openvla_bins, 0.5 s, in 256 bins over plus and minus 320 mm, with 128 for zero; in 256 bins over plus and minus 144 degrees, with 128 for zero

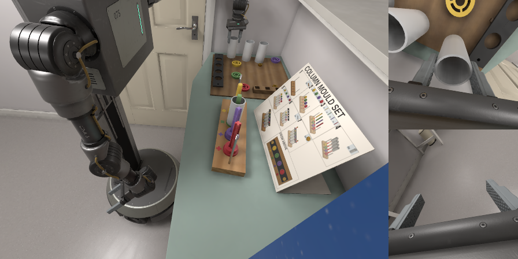R -395 340 893, -82 57 -5, -33 -39 86, 110. L 251 -563 1196, -2 67 74, -99 10 -12, 55. Base. Camera 1487, 2 -67 -74

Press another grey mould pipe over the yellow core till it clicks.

128 128 128 128 128 128 255 127 151 84 128 128 128 107 128 128 128
